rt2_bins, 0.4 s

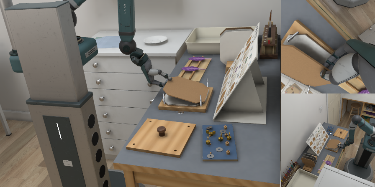R 125 -427 80, 5 -96 -26, 14 27 -95, 5, tips 15 38 123, 20 57 125, 6 59 125. Base. Camera -1201 -844 711, 83 35 -44, 33 -94 -12

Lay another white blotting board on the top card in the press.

0 128 130 114 139 131 129 242 128 128 128 128 128 128 128 128 128 128 128 128
